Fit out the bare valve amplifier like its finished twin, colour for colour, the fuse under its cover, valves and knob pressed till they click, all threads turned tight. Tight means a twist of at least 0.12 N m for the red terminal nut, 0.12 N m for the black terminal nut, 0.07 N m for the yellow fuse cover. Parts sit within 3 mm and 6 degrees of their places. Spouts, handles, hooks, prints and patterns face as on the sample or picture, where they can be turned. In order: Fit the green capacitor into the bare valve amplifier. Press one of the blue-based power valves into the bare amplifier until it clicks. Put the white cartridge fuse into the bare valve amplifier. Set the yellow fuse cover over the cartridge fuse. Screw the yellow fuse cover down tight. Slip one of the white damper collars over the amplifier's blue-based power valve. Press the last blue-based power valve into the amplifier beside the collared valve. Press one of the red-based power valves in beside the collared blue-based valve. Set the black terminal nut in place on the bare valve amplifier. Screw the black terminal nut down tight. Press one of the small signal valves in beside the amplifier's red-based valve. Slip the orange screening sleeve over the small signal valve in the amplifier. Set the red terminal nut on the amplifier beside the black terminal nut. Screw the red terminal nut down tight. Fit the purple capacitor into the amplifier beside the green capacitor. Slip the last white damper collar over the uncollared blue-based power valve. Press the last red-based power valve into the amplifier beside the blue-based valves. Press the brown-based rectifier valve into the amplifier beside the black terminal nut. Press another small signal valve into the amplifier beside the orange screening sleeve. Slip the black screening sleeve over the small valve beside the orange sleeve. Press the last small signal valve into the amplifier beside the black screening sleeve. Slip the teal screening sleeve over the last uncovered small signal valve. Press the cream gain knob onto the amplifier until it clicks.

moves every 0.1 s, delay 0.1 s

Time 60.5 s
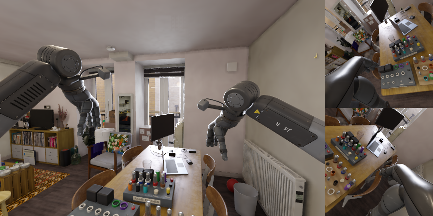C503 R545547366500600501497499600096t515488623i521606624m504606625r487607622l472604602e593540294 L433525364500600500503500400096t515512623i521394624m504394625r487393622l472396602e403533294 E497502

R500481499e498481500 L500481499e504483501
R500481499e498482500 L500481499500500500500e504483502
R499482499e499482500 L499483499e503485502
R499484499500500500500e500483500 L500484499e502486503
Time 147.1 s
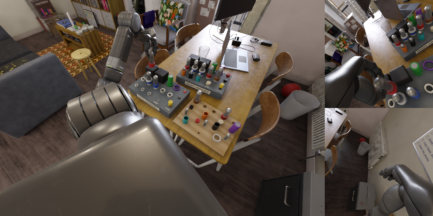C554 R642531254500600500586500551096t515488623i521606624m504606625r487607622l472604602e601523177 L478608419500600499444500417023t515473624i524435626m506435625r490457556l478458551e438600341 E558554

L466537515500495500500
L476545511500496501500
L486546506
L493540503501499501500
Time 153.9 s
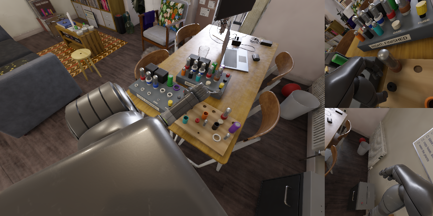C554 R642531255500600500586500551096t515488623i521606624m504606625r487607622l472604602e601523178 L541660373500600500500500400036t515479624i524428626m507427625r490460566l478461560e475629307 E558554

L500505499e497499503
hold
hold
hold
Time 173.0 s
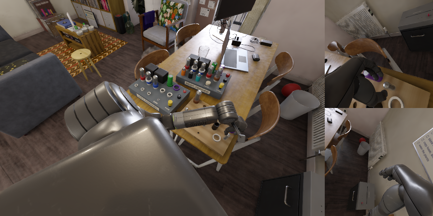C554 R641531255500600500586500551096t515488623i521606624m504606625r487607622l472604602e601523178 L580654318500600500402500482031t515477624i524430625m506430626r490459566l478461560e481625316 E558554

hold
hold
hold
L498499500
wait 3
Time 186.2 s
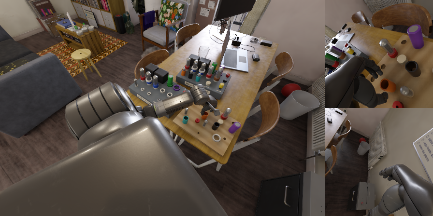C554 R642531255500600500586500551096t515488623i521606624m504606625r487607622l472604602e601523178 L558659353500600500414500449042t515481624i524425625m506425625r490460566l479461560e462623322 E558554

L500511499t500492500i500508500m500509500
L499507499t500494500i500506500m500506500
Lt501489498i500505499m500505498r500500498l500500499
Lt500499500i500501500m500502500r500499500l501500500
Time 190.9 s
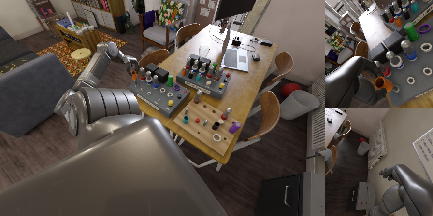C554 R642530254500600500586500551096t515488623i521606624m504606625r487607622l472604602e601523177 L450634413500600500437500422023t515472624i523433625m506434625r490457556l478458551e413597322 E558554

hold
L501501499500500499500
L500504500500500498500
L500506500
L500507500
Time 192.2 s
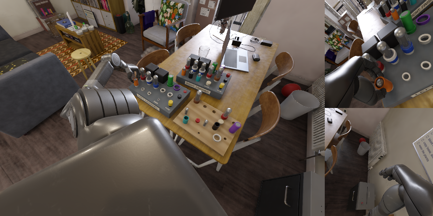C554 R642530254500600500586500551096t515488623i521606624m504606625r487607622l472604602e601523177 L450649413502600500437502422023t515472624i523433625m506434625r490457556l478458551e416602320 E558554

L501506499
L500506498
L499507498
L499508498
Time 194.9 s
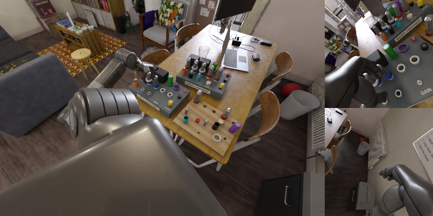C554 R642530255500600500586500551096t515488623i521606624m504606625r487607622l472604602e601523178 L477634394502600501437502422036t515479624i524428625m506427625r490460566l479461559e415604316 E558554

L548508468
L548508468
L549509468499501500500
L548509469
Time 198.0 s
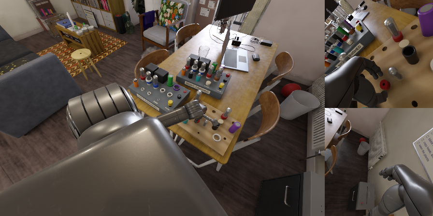C554 R642531255500600500586500551096t515488623i521606624m504606625r487607622l472604602e601523178 L547667347500600500437500423036t515479624i524428625m506427625r490460566l479461559e456629307 E558554

L499507500t500489500i500511500m500511500
L499503500t500490500i500505500m500510500
Lt500498500i500505500m500505500
Lt501498499i500502499m500501499
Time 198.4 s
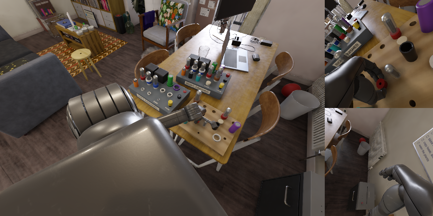C554 R642530255500600500586500551096t515488623i521606624m504606625r487607622l472604602e601523178 L547670347500600500437500423020t515472624i524436626m506436626r490460566l479461559e455629306 E558554

Lt501490497i499506498m500504497r500500498l500500498
Lt502481494i499508497m500507496r500500497
L500499501t502481494m500508497l501500497
L499491503500499500500i499509497m500509497r500500497
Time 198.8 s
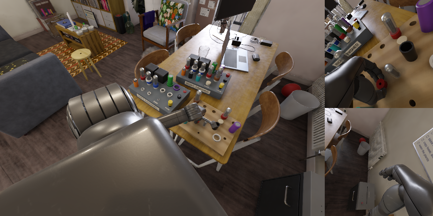C554 R642530255500600500586500551096t515488623i521606624m504606625r487607622l472604602e601523178 L547670347500600500437500423019t515471624i524438625m506437625r490460564l479461558e455629306 E558554

L497482508500498500500t501488497i499506498m500506498r500500497l501500498
L493475520500494500500r500500497l500500498
L490472532500490500500r500500497l500500498e504494517
L486473542500487500500l500500498
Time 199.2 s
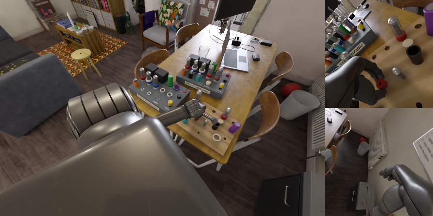C554 R642531255500600500586500551096t515488623i521606624m504606625r487607622l472604602e601523178 L546665350500600500439500420019t515471624i524438625m507437625r490460561l479460555e456629308 E558554

L485476546500486500500r500499497l500499498
L484480548500485500500
L484482549500485500500
L484483550500485500500r499499499l500499499
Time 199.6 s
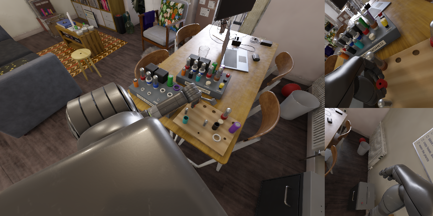C554 R642531255500600500586500551096t515488623i521606624m504606625r487607622l472604602e601523178 L541656368500600500456500410019t515471624i524438625m507437625r491459558l479460552e459626315 E558554

L484485548500485500500
L486488543500487500500
L488492536500489500500t502486496r500499499l500499499
L491497527501492500500t502487497i499505499
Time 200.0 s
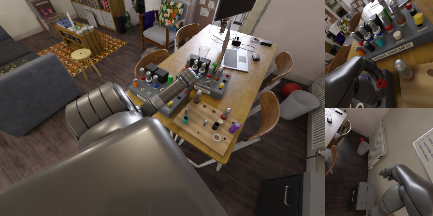C554 R642531255500600500586500551096t515488623i521606624m504606625r487607622l472604602e601523177 L535650388500600499475499403019t515471624i524438625m507437625r490459557l478459552e464623323 E558554

L493501518501494500500r500498499
L496503508
L499502502
L500501499
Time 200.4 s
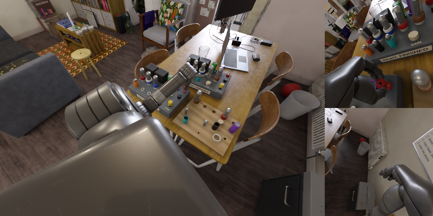C554 R642531255500600500586500551096t515488623i521606624m504606625r487607622l472604602e601523177 L532650396500600499484499401019t516471624i524437625m507437625r490457556l478458551e467621326 E558554

hold
hold
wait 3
L499499498
hold
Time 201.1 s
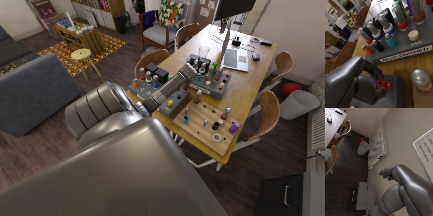C554 R642531255500600500586500551096t515488623i521606624m504606625r487607622l472604602e601523177 L532651396500600500484500401019t516471624i524437625m507437625r490457556l478458551e467621326 E558554

hold
L500498499
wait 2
L500501500
L500503501500500499500
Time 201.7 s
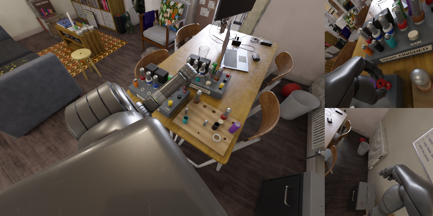C554 R642531255500600500586500551096t515488623i521606624m504606625r487607622l472604602e601523177 L532651396500600500484500401019t516471624i524437625m507437625r490457556l478458551e467621325 E558554

L500505500
L499506500
L499507499
L499508499
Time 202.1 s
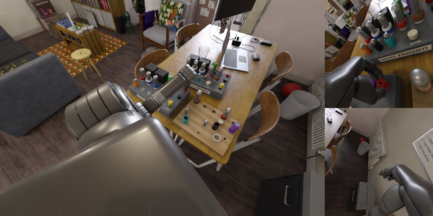C554 R642531255500600500586500551096t515488623i521606624m504606625r487607622l472604602e601523177 L533653396501600500484500401019t516471624i524437625m507437625r490457556l478458551e467621325 E558554

L500507499
L500504500500503501500
L500501499500522501500e478492510
L499501499500544501500t501486496i498507498
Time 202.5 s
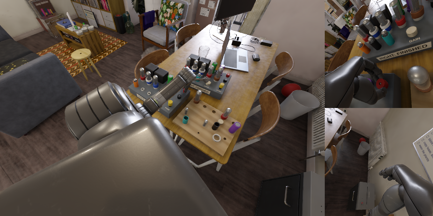C554 R642531255500600500586500551096t515488623i521606624m504606625r487607622l472604602e601523178 L533656397500600500482500402019t516471624i524437625m507437625r490457556l478458551e467622324 E558554

L499501499500555500500t501484495m499507497
L499500499500554499500t501482494i498509497m499509497
L499500500500536499500
L499500500500516499500
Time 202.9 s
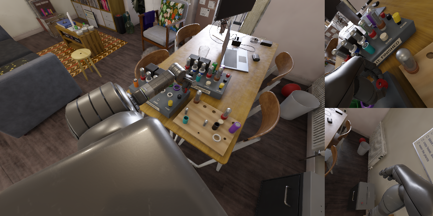C554 R642531255500600500586500551096t515488623i521606624m504606625r487607622l472604602e601523178 L533656397499600500425499433018t515470624i523437625m506437625r490457556l478458551e453613334 E558554

hold
hold
hold
Lt500490497i500505498m500504498
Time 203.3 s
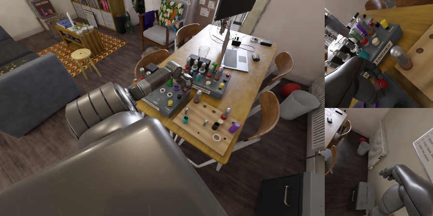C554 R642531255500600500586500551096t515488623i521606624m504606625r487607622l472604602e601523178 L533656397500600500417500445018t516471624i523438625m506437625r490457556l478458551e451611336 E558554

Lt500499500i500501500m500501500
Lt500501500i500499500m500499500
Lt500501500i499498500m500499500
Lt500502500i500498500m500498500
Lt500502500i500497500m500497500
Lt500505500i500494500m500494500r500501502l500501501
Lt500504500r500502506l501503503
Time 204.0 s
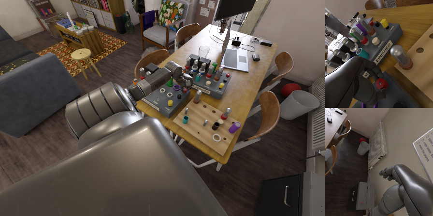C554 R642531255500600500586500551096t515488623i521606624m504606625r487607622l472604602e601523177 L533657397500600500417500444025t515474624i523434625m506434625r490457556l478458551e451611336 E558554

Lt500502500r500501504l501502506
Lr500503504l500501504
L501498500r500502504
L505497502l500500502
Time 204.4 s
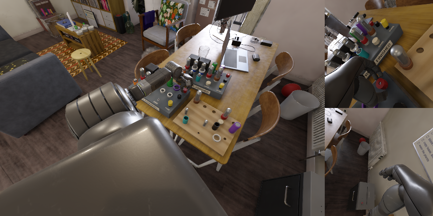C554 R642531255500600500586500551096t515488623i521606624m504606625r487607622l472604602e601523177 L533657397500600500417500444033t515477624i523429625m506429625r490460562l478460556e451611336 E558554

L506497506
L503498512r500500502
L503499516l500500502
L507499516t499495500
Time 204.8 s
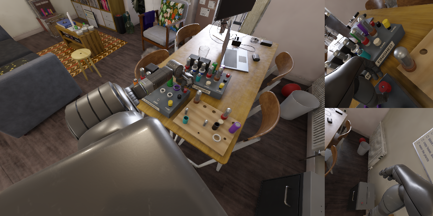C554 R642531255500600500586500551096t515488623i521606624m504606625r487607622l472604602e601523178 L534656400500600500417500444037t516482625i523429625m506429625r490460565l478460558e454610338 E558554

L515499510t499494499r500499501l501500501
L520499501t501492499
L519499491
L512498481t506495500
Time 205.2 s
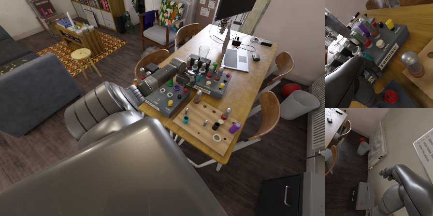C554 R642531255500600500586500551096t515488623i521606624m504606625r487607622l472604602e601523177 L540657403500600500417500445032t510476624i523429625m506429625r490460566l479460559e460609339 E558554

L501499477t507499501
L489500481t506503501
L482500490t503506501
L481500500t500507501
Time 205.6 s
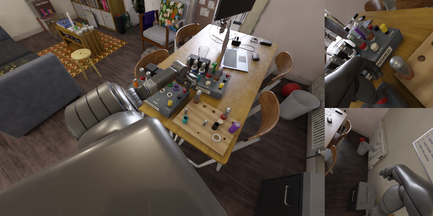C554 R641531254500600500586500551096t515488623i521606624m504606625r487607622l472604602e601523177 L539656397500600500417500445026t519471624i523429625m506429625r490460566l479460559e457611338 E558554

L484500508t497507501
L490499515t494506501
L498499518t492502500
L507499518t493498500
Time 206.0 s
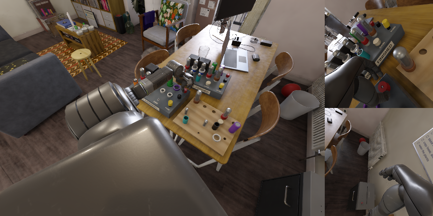C554 R642531255500600500586500551096t515488623i521606624m504606625r487607622l472604602e601523178 L534657400500600500417500444038t519482625i523429625m506429625r490460566l479460559e454610338 E558554

L515498512t495495499
L520498502t498493499
L518498491t501492499
L512498482t506493500
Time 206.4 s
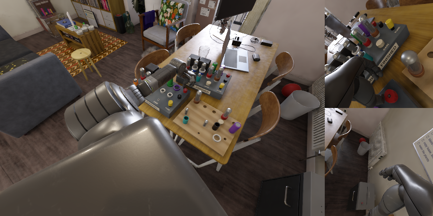C554 R642531255500600500586500551096t515488623i521606624m504606625r487607622l472604602e601523177 L540657403500600500417500445035t507480624i523429625m506429625r490460566l479460559e460609339 E558554

L502498478t508497501
L490500480t508503501
L483501488t506507502
L480501499t502510502
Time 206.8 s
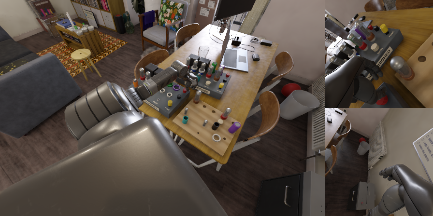C554 R641531254500600500586500551096t515488623i521606624m504606625r487607622l472604602e600523177 L539657397500600500417500445024t518469623i523429625m506429625r490460566l479460559e457611338 E558554

L481500504t499510501
L485500501t495508501
L490499497t494504500
Lt496500500
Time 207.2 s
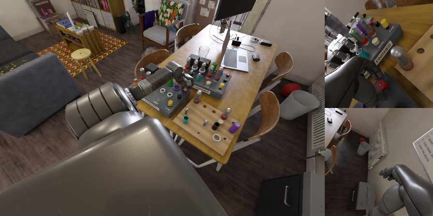C554 R642531255500600500586500551096t515488623i521606624m504606625r487607622l472604602e601523177 L533657397500600500417500444035t517480625i523429625m506429625r490460566l479460559e452610337 E558554

Lt498498499
Lt499497499
Lt500498500
L500499500
L502499508
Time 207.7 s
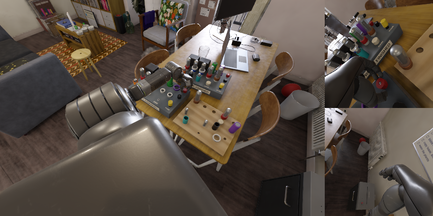C554 R642531255500600500586500551096t515488623i521606624m504606625r487607622l472604602e601523177 L533657396500600500417500444033t515478624i523429625m506429625r490460566l479460559e450610336 E558554

L506498517
L510498520
L514498516
L518499506t501495499
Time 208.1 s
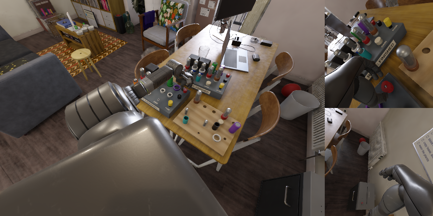C554 R642531255500600500586500551096t515488623i521606624m504606625r487607622l472604602e601523177 L535657402500600500417500444037t514482625i523429625m506429625r490460566l479460559e455609339 E558554

L520499495t503494499
L515499485t504495499
L506499478t507497500
L495499478
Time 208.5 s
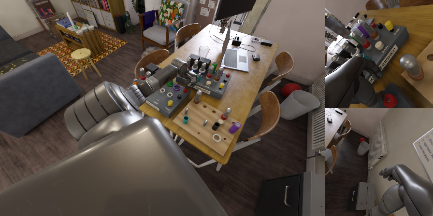C554 R642531254500600500586500551096t515488623i521606624m504606625r487607622l472604602e601523177 L541657402500600500417500445029t511474623i523429625m506429625r490460566l479460559e461609339 E558554

L486500484t504504501
L481500494t501506501
L480501503t498507501
L486500511t496507501
